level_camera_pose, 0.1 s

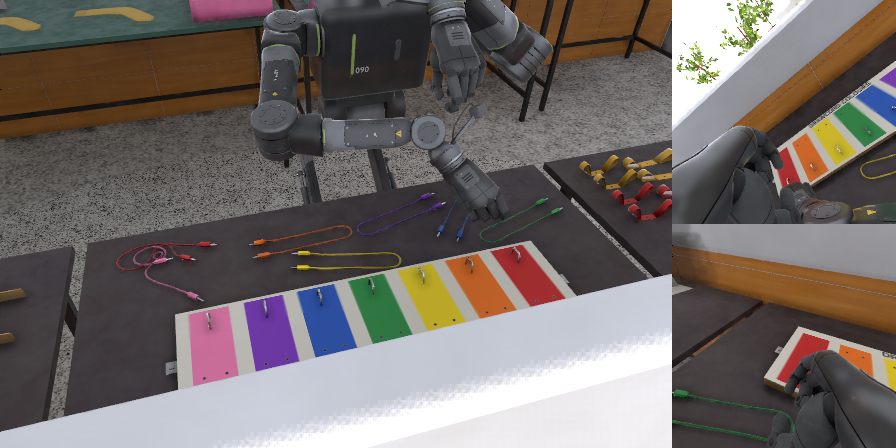R 320 676 833, 50 85 18, 38 -2 -93, 14, tips 17 27 107, 17 67 108, 6 43 74, -10 40 66, -22 39 60. L 185 437 830, 0 100 0, -26 0 97, 13, tips 17 -27 106, 18 -67 108, 6 -43 75, -10 -40 66, -21 -39 60. Base. Camera 748, -1 65 76, 100 1 0
R580669458550585518538498407014t500500500i500500500m500500500r500500500l500500500 L546609458500600500474500597013t500500500i500500500m500500500r500500500l500500500 B500500500

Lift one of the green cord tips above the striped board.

R593668468550585517543492410014m500500499 Li499500499m500500501l500499500
